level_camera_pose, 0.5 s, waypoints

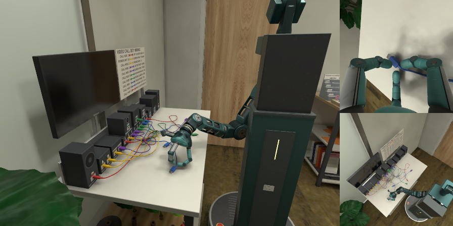R 12 516 713, -32 80 -51, 43 60 67, 22, tips 0 -19 137, 17 10 136, -17 10 137. Base. Camera 535, 0 35 94, 100 1 0
R503629428468580449543560567022t500500500i500500500m500500500 B500500500

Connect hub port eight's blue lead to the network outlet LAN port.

R503631429470580448541560569022t500499500i501501500
